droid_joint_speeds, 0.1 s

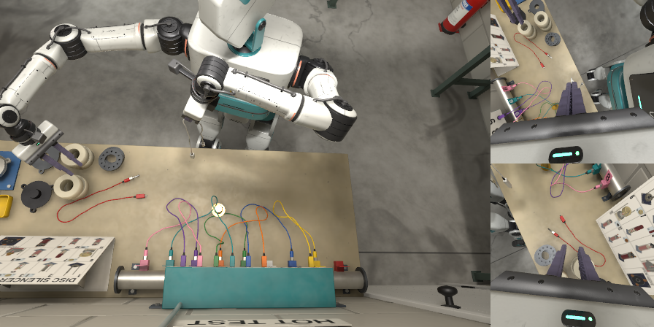R joints 88 70 -80 69 110 -88 -71, 509 -453 222, 15 40 -90, 94 -34 1, 30. L joints 125 9 -82 96 127 -81 -1, 302 -100 411, -1 -30 -96, -100 6 0, 2. Torso joints 356. Base. Camera 680 96 1214, -33 0 -94, -25 96 9

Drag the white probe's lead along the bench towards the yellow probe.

[0.00, 0.00, 0.00, 0.03, 0.00, 0.01, 0.02, 0.77, 0.00, 0.01, 0.00, 0.01, 0.00, 0.00, 0.00, 1.00, 0.000, 0.000, 0.000, 0.49]
